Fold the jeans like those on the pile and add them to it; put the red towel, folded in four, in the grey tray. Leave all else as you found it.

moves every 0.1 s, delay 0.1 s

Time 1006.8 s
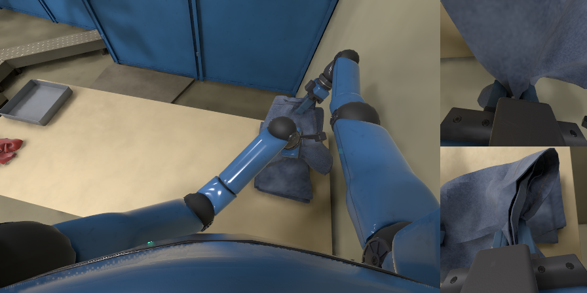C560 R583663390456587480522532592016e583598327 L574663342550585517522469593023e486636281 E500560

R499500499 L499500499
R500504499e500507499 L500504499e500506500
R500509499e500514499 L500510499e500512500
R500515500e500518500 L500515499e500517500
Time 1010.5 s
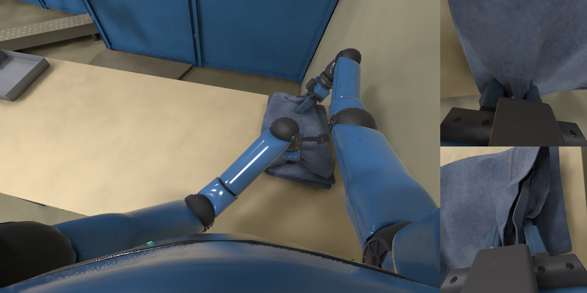C560 R584662393457590487522524594038e583601325 L573662338547587513522474594038e487636281 E500560

R501498503504500499500 L499498496496500501500
R501498504504500499509 L499498496497500501508
R501498504503500500500 L499498496497500501500
R500500500500500500512 L500500500500500500511
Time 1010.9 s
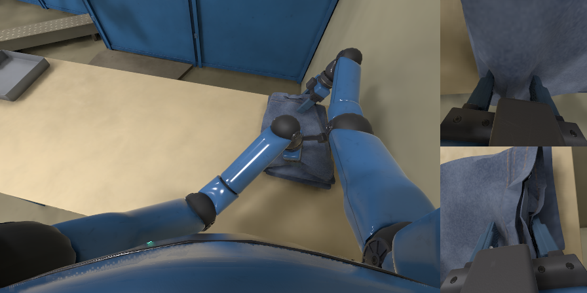C560 R584662395458591493523518596056e582604324 L573662336546588509523479595058e488635282 E500560

hold
hold
hold
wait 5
R500499502500500500507 L499499498500500499506
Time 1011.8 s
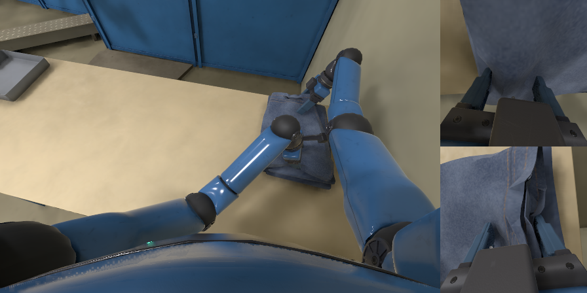C560 R584662394458591492523519596068e582604324 L573662336546588509523478595069e488635282 E500560

R501498503500500500513 L498499496500500499512
R501498504 L498498495500500499500
R501499504500500500514 L499498495500501499519
R501498505 L499499495
